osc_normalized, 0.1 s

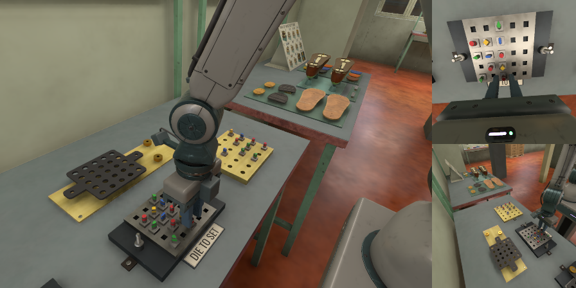R 417 115 60, 0 0 -100, 10 -100 0, 21. Base. Camera 208 360 448, 48 -69 -55, -78 -62 9

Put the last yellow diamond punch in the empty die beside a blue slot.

[0.018, -0.051, 0.069, 0.000, 0.000, 0.000, 0.60, 0.000, 0.000, 0.000]
